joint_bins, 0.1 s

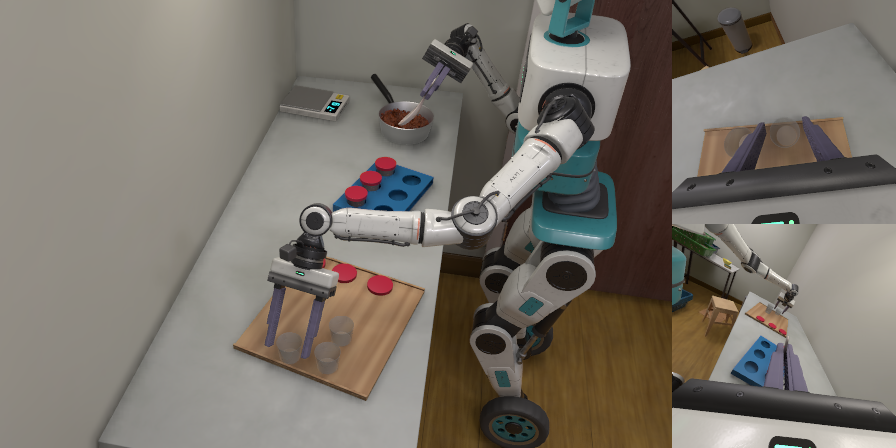R joints 9 11 13 130 -93 95 116, 382 -80 224, 23 94 -23, 91 -12 40, 3. L joints 52 57 -41 56 -148 81 75, 510 711 49, 7 57 -82, 99 -12 0, 68. Torso joints 360. Base. Camera 186 1555 1091, 20 -75 -63, -96 -27 1

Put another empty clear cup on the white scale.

128 128 128 128 128 128 128 0 128 128 128 128 128 127 128 135 128 128 128 128
